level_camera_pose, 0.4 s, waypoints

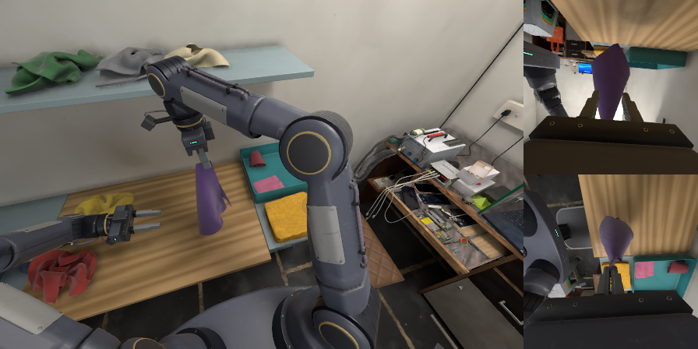R -154 370 386, 10 99 -5, -28 8 96, 2. L -357 581 331, 93 24 27, -28 0 96, 41. Base. Camera 1572, 0 73 68, 100 0 0
R462593346510599495472508596002 L411645333593524527472500596041 B500500500

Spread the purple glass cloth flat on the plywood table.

R462593346510599495472508596000
